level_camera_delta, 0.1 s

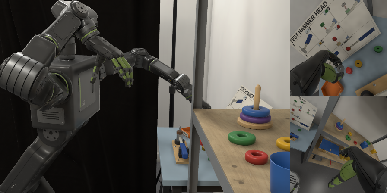R -102 212 1000, 0 100 0, 97 0 -23, 96, tips 15 -12 123, 21 106 124, 4 106 125, -13 107 122, -28 104 102. L 279 524 1522, 0 100 0, -100 0 4, 21, tips 15 -27 124, 24 -64 125, 6 -63 125, -10 -42 56, -22 -42 51. Base. Camera 636, 0 25 97, 100 -1 0

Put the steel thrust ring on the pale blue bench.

R500500500t500500500r500500500 L511538502500500499485t501488497i499506498m500505498r499499499l501500500 B500500500
